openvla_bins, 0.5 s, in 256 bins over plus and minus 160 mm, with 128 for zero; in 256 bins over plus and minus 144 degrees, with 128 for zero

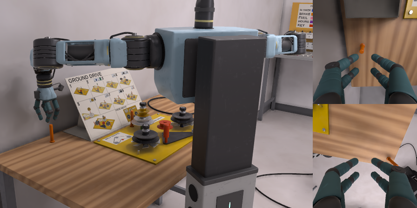R 424 -71 1719, -2 95 30, 39 -26 88, 28, tips 19 -22 131, 19 22 131, -19 22 131, -19 -21 131. L -459 55 1400, -1 95 30, 80 18 -56, 27, tips 19 22 131, 19 -21 132, -19 -22 131, -19 22 131. Base. Camera 608, 2 -95 -30

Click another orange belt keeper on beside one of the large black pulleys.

128 128 128 128 128 128 64 128 128 128 128 128 128 128 128 128 128 128 128 126 132 129 128 128 128 61 128 128 128 128 128 128 128 128 128 128 128 128 128 128 128
